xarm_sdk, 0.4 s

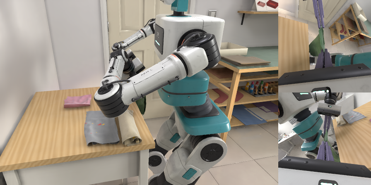R 229 -255 892, -38 86 -35, 80 12 -59, 2. L 199 -142 872, -43 -57 -70, -80 -12 58, 3. Base. Camera 292 841 1270, -7 -91 -41, -100 8 0
right.set_servo_cartesian([229.2, -254.8, 892.4, -120.5, -46.9, 47.3])
right.set_gripper_position(16)
left.set_servo_cartesian([199.2, -142.3, 871.9, 140.2, -24.0, -62.7])
left.set_gripper_position(20)
base.move(0.0, 0.0, 0.0)

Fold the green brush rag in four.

right.set_servo_cartesian([229.9, -256.6, 892.5, -120.7, -46.7, 47.6])
right.set_gripper_position(0)
left.set_servo_cartesian([197.8, -140.7, 871.8, 140.1, -23.9, -62.9])
left.set_gripper_position(36)
base.move(0.1, 0.0, 0.0)
